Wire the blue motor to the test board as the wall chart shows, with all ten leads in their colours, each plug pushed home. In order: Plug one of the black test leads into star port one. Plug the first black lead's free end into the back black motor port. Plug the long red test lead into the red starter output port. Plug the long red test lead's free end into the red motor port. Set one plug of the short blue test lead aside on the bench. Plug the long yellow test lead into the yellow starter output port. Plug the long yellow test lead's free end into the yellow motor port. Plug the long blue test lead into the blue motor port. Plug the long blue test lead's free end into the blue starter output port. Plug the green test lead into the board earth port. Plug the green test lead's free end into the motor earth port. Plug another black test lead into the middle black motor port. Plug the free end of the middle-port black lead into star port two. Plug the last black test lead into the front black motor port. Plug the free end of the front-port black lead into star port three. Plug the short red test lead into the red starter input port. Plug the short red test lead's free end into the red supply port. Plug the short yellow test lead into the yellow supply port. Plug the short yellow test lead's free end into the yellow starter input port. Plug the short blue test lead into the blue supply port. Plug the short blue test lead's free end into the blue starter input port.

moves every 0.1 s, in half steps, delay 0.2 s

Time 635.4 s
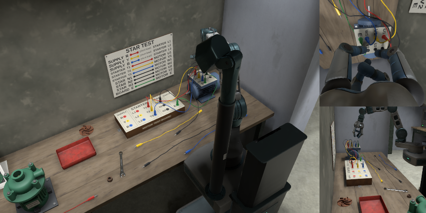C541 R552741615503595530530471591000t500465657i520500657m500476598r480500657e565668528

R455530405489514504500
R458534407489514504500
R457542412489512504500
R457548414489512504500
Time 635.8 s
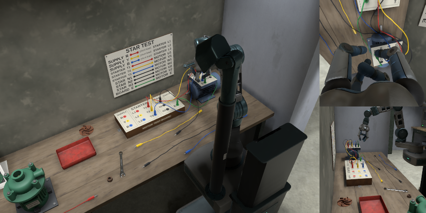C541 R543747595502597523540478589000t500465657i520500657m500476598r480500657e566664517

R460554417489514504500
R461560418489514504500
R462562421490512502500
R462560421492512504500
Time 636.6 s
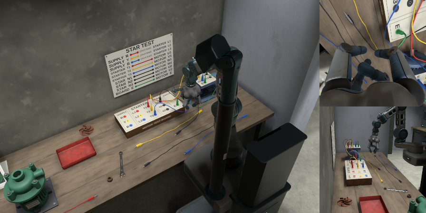C541 R526771559501599510557491582000t500465657i520500657m500476598r480500657e561662508

R464560421490514502500e471510523
R465558424490512502500e465514520
R471546442492510504500e470514514
R481530461495506503500e481510507
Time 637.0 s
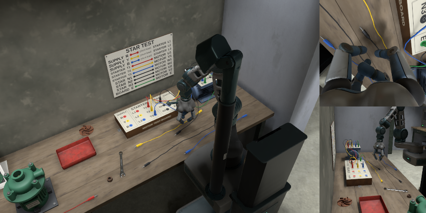C541 R518785542501600503565497576000t500465657i520500657m500476598r480500657e554663512

R491514480e492506504
hold
hold
hold
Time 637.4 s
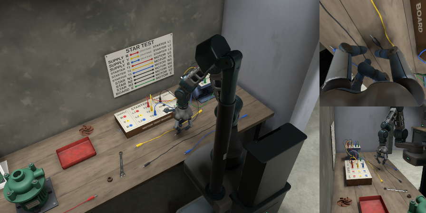C541 R514790535500600500568500573000t500465657i520500657m500476598r480500657e549666514

hold
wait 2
R489512509497504503500
R479528516493506505500e476522532
R472542521492506506500e468532541
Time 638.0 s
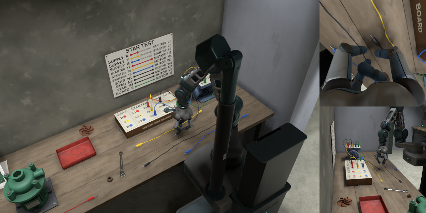C541 R514790535500600500568500573000t500465657i520500657m500476598r480500657e550666514

R473548519494506508500
R481542513
R493530505499502502500
R500518500
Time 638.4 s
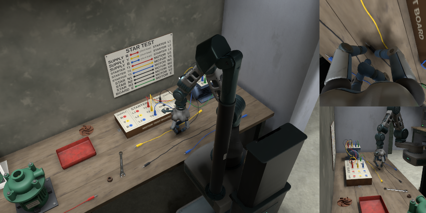C541 R509798539496600495571506570000t500465657i520500657m500476598r480500657e543671521

R501514498
R500512500
R500510500
Rt500499501
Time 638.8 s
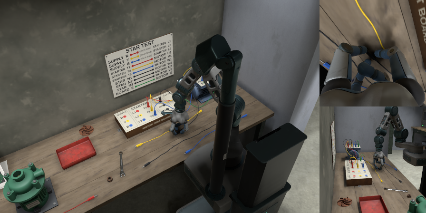C541 R508803539495600495572507569000t500465657i520500657m500476598r480500657e539674524

hold
Rt500498502
Rt500497503
Rt500496503
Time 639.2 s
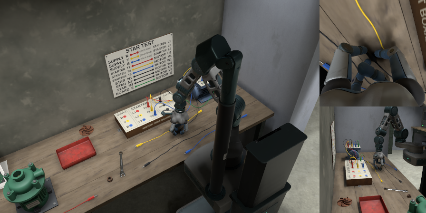C541 R508804539494600494571508569000t500466657i520500657m500476598r480500657e539675525

Rt500495502
hold
Rt500497499
Rt500501497
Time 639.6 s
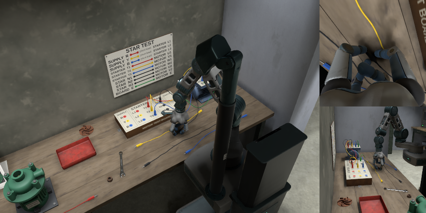C541 R508804539494600494571509569000t500464659i520500657m500476598r480500657e539675525

Rt500499500i493500500r512500496
Rt500499502
Rt500498504i493500500r510500496
Rt500499504i493500500r507500497
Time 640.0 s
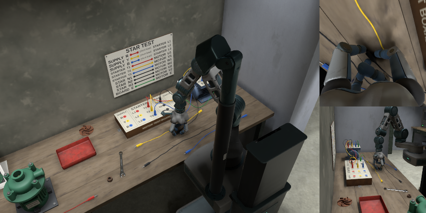C541 R508804539495600495572508569000t500462657i519500657m500476598r482500656e539675525

Rt500500502
Rt500502500i493500498
Rt500502497i493500496
Rt500502495i496500496
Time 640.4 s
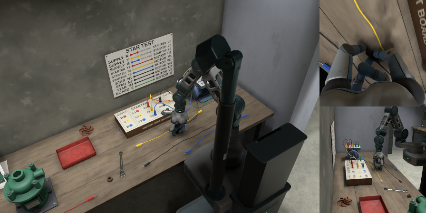C541 R508804540494600495572508569000t500461662i516500659m500476598r487500656e539675525

Rt500501495i499500498
hold
hold
Rt500499503i498500500
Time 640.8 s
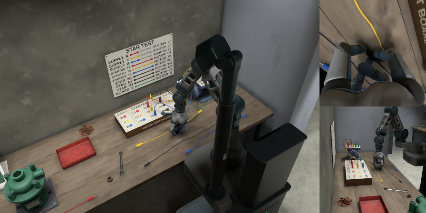C541 R508804540494600495572507569000t500463657i517500658m500476598r487500655e539675525

Ri497500500
Ri496500499r513500493
Rt500500501i494500499
Rt500500501
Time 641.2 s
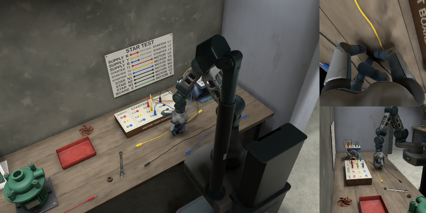C541 R508804539495600495572507569000t500462658i517500658m500476598r488500655e539675525

Rt500499502i492500498
Ri491500497
Ri489500495r511500494
Rt500499500i488500494
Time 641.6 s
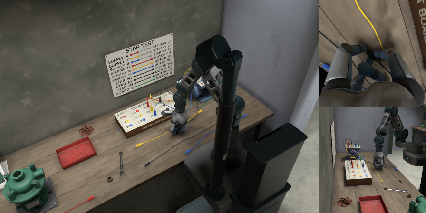C541 R508804539495600495572507569000t500462660i517500659m500476598r490500654e539674525

hold
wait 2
R501490498
R500472500
R499458502t500500498i498500498
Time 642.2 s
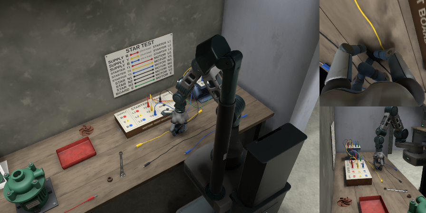C541 R508804539494600495572507569000t500462660i517500658m500476598r490500654e539675525

R499458502t500501498i496500497
R500474500i494500496
Ri489500494
Ri484500492
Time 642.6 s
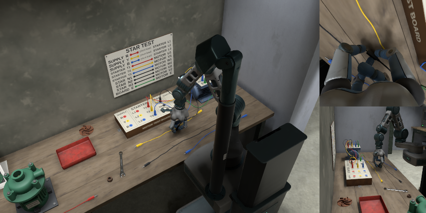C541 R508796540495600495572507569000t500462659i521500659m500476598r494500652e544671521

Rt500500501
Rt500514499r511500493
Rt500514501i485500493r515500490
Rt500513501i485500494
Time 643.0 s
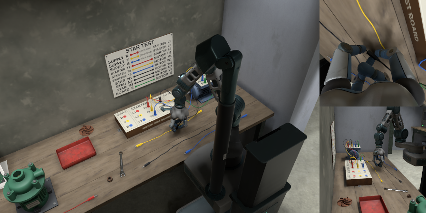C541 R508795539495600495572507569000t500462659i521500659m500476598r494500652e544670521

Rt500512501
Rt500515498
Rt500519494
Rt500522490
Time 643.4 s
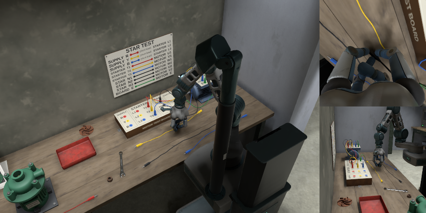C541 R508795539495600495572507569000t500476661i522500660m500476598r497500650e544670521

hold
Rt500496498
Rt500497498
Rt500498499
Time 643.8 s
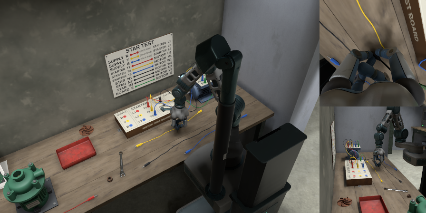C541 R508795539495600495572507569000t500487659i523500660m500476598r499500649e544670521

Rt500499500
Rr509500494
R500498500500498500500t500501500
R500484500502496501500
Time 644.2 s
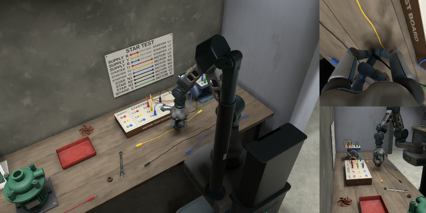C541 R508795539495600495572507569000t500483657i523500660m500476598r499500649e544670521

R497464500504494501500
R486438501506492502500
R471418504507488504500
R460406508510488503500
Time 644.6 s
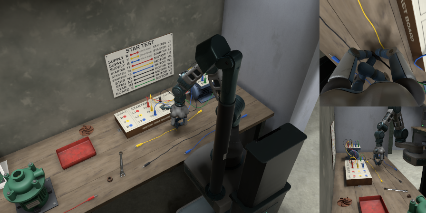C541 R507790540494600497569506572000t500484658i523500660m500476598r499500649e547668518

R454404511510488503500
R449408517509486502500
R447412526509486502500
R441416534509488502500
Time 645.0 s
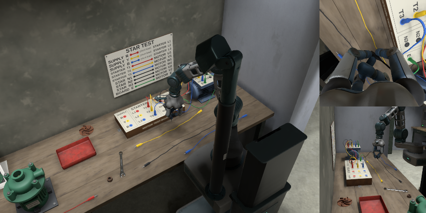C541 R499770542491600503562503578000t500484658i523500660m500476598r499500649e555664510

R437422541512488502500
R433428549512488502500
R432432553510488501500
R434436554510488501500
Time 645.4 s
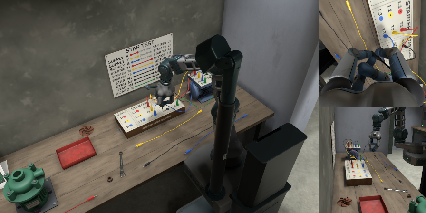C541 R486753549489599509554498584000t500484658i523500660m500476598r499500649e553663509

R434436554512488502500
R433436556512486502500
R435440555512486502500
R452464564516484503500
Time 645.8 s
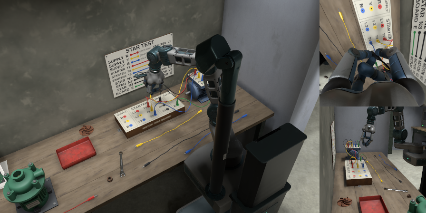C541 R472738561487598515546493588000t500484658i523500660m500476598r499500649e542665512

R478494567520480504500
R518534554519480503500e520504514
R549566535516484500500e549498507
R566582524514486502500
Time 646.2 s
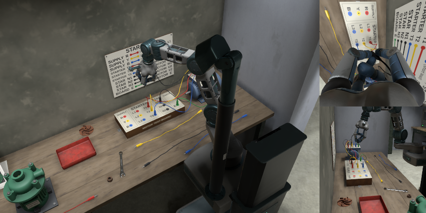C541 R464733574482596523534484592000t500484658i523500660m500476598r499500649e533668516

R568586518513488500500
R568586515512488502500
R568586515510488501500
R570586516511488499500
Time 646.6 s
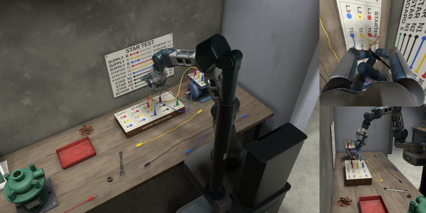C541 R477750580480593531525475593000t500484658i523500660m500476598r499500649e543667517

R565584515511488499500
R551578511511488499500
R536568507511490499500
R517548501510492501500
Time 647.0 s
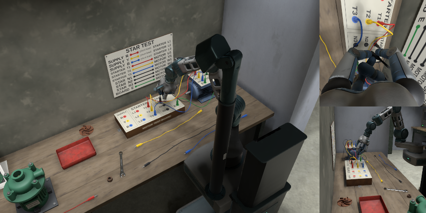C541 R490768583478590536517467593000t500484658i523500660m500476598r499500649e549668519

R506530499506494499500
R503514500
hold
hold
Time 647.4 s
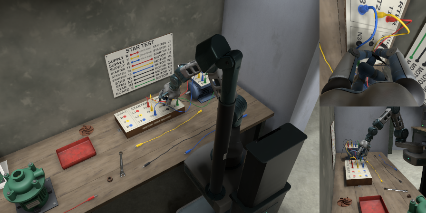C541 R494777584476588540511461592000t500484658i523500660m500476598r499500649e548670522

hold
hold
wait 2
Rt500488499
Rt500490497
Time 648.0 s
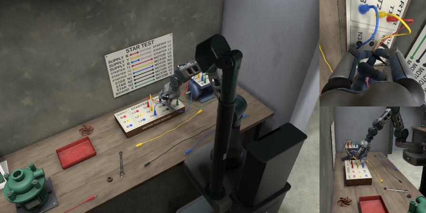C541 R494777584476588540511462592000t500484658i523500660m500476598r499500649e547670522

Rt500489498
Rt500498501
Rt500501502
Rt500503502
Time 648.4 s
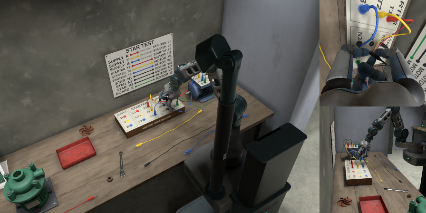C541 R494777584476588540511462592000t500472655i523500660m500476598r499500649e547670522

hold
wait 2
Rt500507500
hold
hold
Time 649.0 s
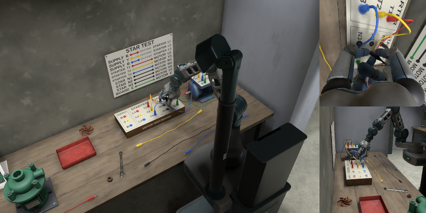C541 R494777584476588540511462592000t500475658i523500660m500476598r499500649e547670522

hold
hold
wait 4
R496504499507500504500
R491508498516500506500
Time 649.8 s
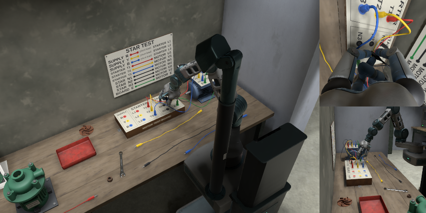C541 R494777584476588540511462592000t500482658i523500660m500476598r499500649e547670522

R484512497524500509500
R480514496528500510500
R484518497528500510500
R487518500522500508500
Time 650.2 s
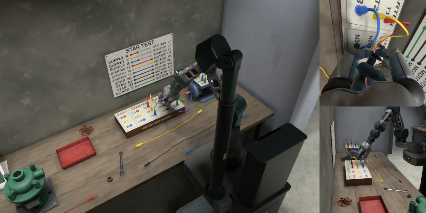C541 R491779584472581551514451586000t500482658i523500660m500476598r499500649e545671521

R492516504513500503500
R498514506
R499510507
R502508507502500501500
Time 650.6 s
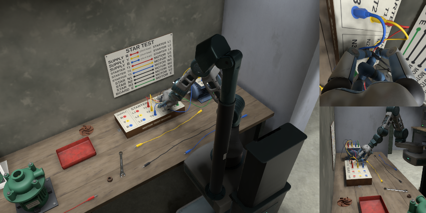C541 R489782584469573561516441579000t500482658i523500660m500476598r499500649e537674521

R501506506
R502506504
R500508503
R502508501
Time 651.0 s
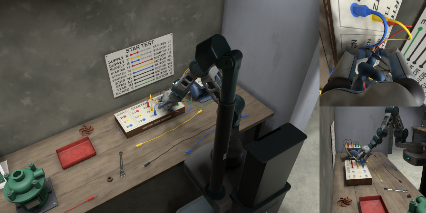C541 R489784586468572562516440578000t500482658i523500660m500476598r500500649e536675522

hold
R502504501
Rt500501499
hold
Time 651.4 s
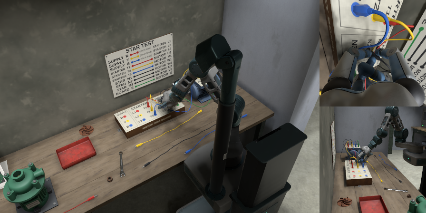C541 R489785586468572562516440579000t500482658i523500660m500476598r500500649e535676522

hold
hold
R502502501498492499500
R502502501498484499500
R503504505500476500500
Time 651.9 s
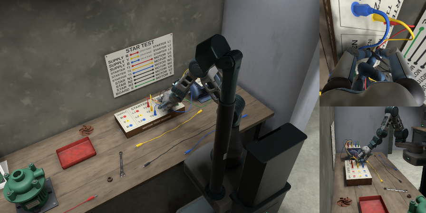C541 R489785586468572562516440579000t500482657i523500660m500476598r500500649e535676523

R503504505500474500500
R503504503500480500500t500499501
R500502503500488500500t500499502
R500504500500504500500
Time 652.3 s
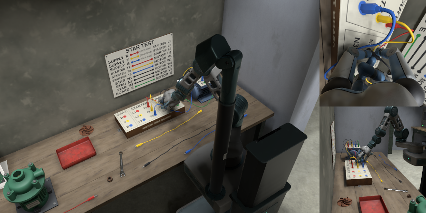C541 R489785586460572556504440580000t500482657i523500660m500476598r500500648e541676526

R498506499500520500500
R495506496500528500500t500501500e461506481
R495506496498528499500
R497504497501528498500
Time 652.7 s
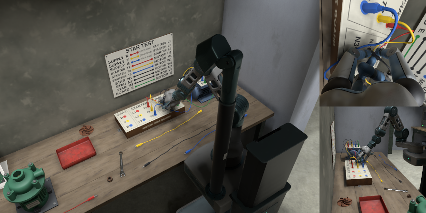C541 R489786586460572557506440580000t500481659i523500660m500476598r500500648e540676525

R497502497501528498500
R495502496501524498500
R496502499500516500500
R499502502500498500500
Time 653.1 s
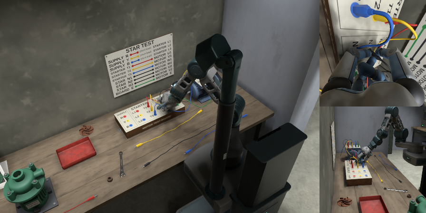C541 R489786586472573563522441578000t500482659i523500660m500476598r500500648e533677522

R502504504500482500500
R503504505500472500500
R503504505500468500500
R503502505502470501500
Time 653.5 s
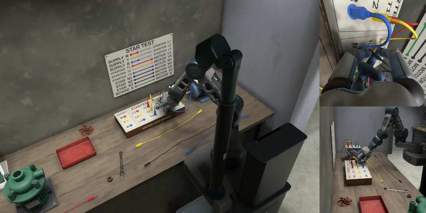C541 R489786586473573563522441578000t500482659i523500660m500476598r500500648e532677522

R503502505502476501500
R500504503500494500500
R498504499500512500500
R497504497500520500500t500500499
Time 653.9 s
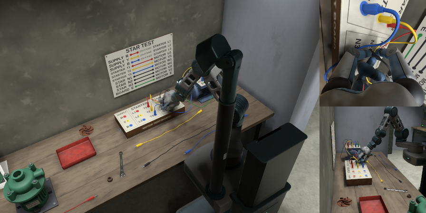C541 R489787586460572557506440580000t500482659i523500660m500476598r500500648e540677526

R498504499500520500500t500500498
Rt500500497
hold
R500502500500502497500
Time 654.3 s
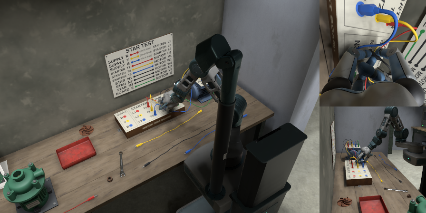C541 R489787586466572561515440579000t500482658i523500660m500476598r501500648e536677524

Rt500500501
hold
R499502502500500500500t500498502i503500500r489500507
Ri505500500r490500503
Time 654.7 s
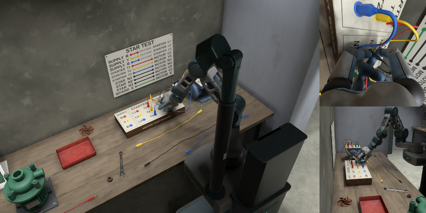C541 R489787586468572561516440579000t500482656i523500660m500476598r501500648e535677523

Rt500498501i506500500
Rt500497501i503500500r492500501
Rt500496501i499500500r489500503
Rt500495501i497500500r488500504
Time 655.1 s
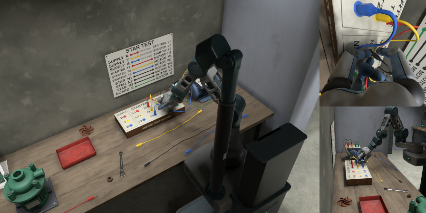C541 R489787586468572561516440579000t500481657i528500661m500476598r492500651e534677523

Rt500494502
Rt500494503
Rt500494503
Rt500494503
